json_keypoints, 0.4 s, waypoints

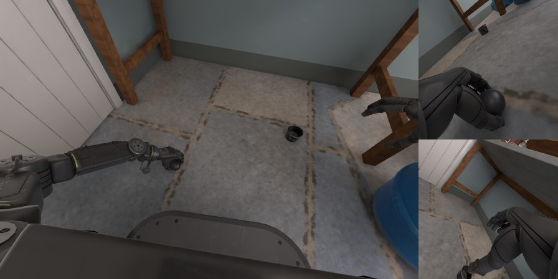R 420 -331 417, 31 26 -91, 70 59 41, 70, tips 13 -2 104, 18 80 105, 3 81 105, -10 81 102, -23 81 89. L 453 207 24, -7 -21 -97, -61 78 -12, 49, tips 13 -7 105, 17 -68 105, 3 -68 105, -11 -66 102, -23 -69 92. Base. Head 8 55. Camera 124 10 726, 57 8 -82, 14 -99 0
{"right": {"points": [382.9, -362.3, 526.7, 388.8, -357.4, 398.7, 451.9, -304.4, 435.4], "thumb": [13.0, -2.3, 104.2], "index": [17.8, 80.2, 105.2], "middle": [3.2, 81.0, 105.3], "ring": [-10.2, 81.1, 102.2], "little": [-22.9, 80.7, 89.5]}, "left": {"points": [461.3, 232.4, 141.0, 431.8, 234.0, 19.7, 473.4, 180.2, 28.3], "thumb": [12.6, -7.0, 104.6], "index": [17.2, -67.9, 105.3], "middle": [3.2, -68.3, 105.3], "ring": [-10.8, -66.5, 102.4], "little": [-23.1, -69.4, 91.5]}, "base": [0.0, 0.0, 0.000], "head": [0.140, 0.960]}

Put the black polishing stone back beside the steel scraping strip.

{"right": {"points": [382.9, -362.1, 526.8, 388.8, -357.3, 398.8, 451.8, -304.4, 435.4], "thumb": [13.0, -2.5, 104.2], "index": [17.9, 80.7, 105.0], "middle": [3.2, 81.4, 105.3], "ring": [-10.2, 81.8, 102.3], "little": [-22.8, 81.1, 89.7]}, "left": {"points": [461.2, 232.5, 140.9, 437.5, 226.6, 20.9, 467.5, 187.9, 27.0], "thumb": [14.6, -37.0, 98.6], "index": [17.4, -51.2, 102.3], "middle": [4.0, -58.2, 103.2], "ring": [-9.9, -59.9, 101.5], "little": [-22.8, -63.3, 91.5]}, "base": [-0.1, 0.1, 0.000], "head": [0.139, 0.959]}
